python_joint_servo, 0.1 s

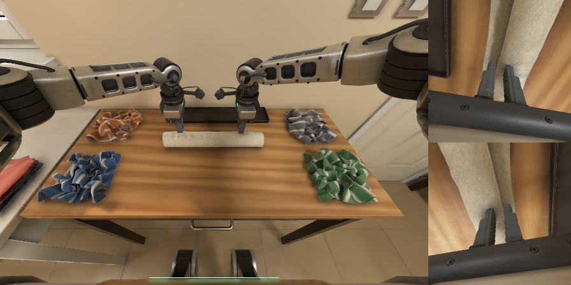R joints 98 17 -119 73 -74 68 -40, 523 -99 857, 0 0 -100, 100 1 0, 14. L joints 86 25 -97 75 -92 80 -40, 525 127 857, 0 0 -100, -100 -1 0, 14. Torso joints 384. Base. Head 0 50. Camera 116 0 1253, 65 0 -76, 0 -100 0
right.servo_j([1.711, 0.301, -2.071, 1.271, -1.289, 1.184, -0.701])
right.gripper.move(0.014)
left.servo_j([1.492, 0.440, -1.692, 1.302, -1.599, 1.403, -0.697])
left.gripper.move(0.014)
torso.move(0.384)
base.move(0.000, 0.000, 0.000)
head.move(0.001, 0.868)

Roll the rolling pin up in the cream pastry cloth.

right.servo_j([1.724, 0.306, -2.066, 1.280, -1.285, 1.195, -0.698])
left.servo_j([1.505, 0.443, -1.687, 1.311, -1.594, 1.416, -0.691])
head.move(0.002, 0.866)
